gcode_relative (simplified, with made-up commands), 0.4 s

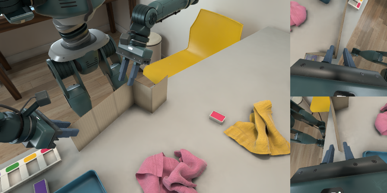R 436 -283 117, -10 63 -77, 99 15 0, 29. L 400 -50 135, 8 -52 -85, -99 -15 0, 31. Base. Camera 824 -323 554, -54 45 -71, 67 74 -4

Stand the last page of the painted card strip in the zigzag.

T1 G91 G1 X0.0 Y0.0 Z0.0 A0.0 B0.0 C0.0 S0.1
T2 G91 G1 X0.3 Y0.0 Z-10.8 A0.0 B0.0 C-0.3 S0.0
